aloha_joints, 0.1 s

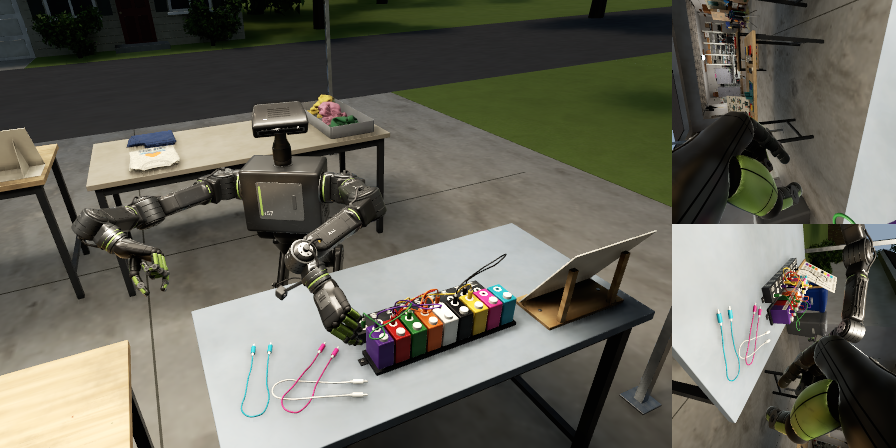R joints 93 30 -59 45 118 -89 -118, 640 -171 268, 57 40 -72, -57 82 0, 13, tips 15 27 124, 15 66 125, 7 43 74, -10 40 66, -21 39 60. L joints 108 23 -113 57 56 -82 30, 677 340 208, -11 70 -71, -99 -16 0, 13, tips 15 -27 124, 15 -67 125, 6 -43 74, -10 -40 66, -21 -39 59. Torso joints 364. Base. Camera 1451 445 935, -86 -16 -49, -16 99 -4
[1.888, 0.403, -1.969, 0.991, 0.986, -1.423, 0.519, 0.13, 0.015, -0.027, 0.124, 0.015, -0.067, 0.125, 0.006, -0.043, 0.074, -0.010, -0.040, 0.066, -0.021, -0.039, 0.059, 1.624, 0.516, -1.029, 0.777, 2.063, -1.561, -2.056, 0.13, 0.015, 0.027, 0.124, 0.015, 0.066, 0.125, 0.007, 0.043, 0.074, -0.010, 0.040, 0.066, -0.021, 0.039, 0.060, 0.364, 0.000, 0.000, 0.000]

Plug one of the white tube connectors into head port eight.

[1.879, 0.404, -1.969, 0.995, 0.980, -1.419, 0.529, 0.13, 0.015, -0.027, 0.124, 0.015, -0.066, 0.125, 0.006, -0.043, 0.074, -0.010, -0.040, 0.066, -0.022, -0.039, 0.060, 1.624, 0.515, -1.029, 0.777, 2.063, -1.561, -2.056, 0.13, 0.015, 0.027, 0.124, 0.014, 0.067, 0.126, 0.006, 0.043, 0.073, -0.010, 0.040, 0.066, -0.021, 0.039, 0.060, 0.364, 0.000, 0.000, 0.000]
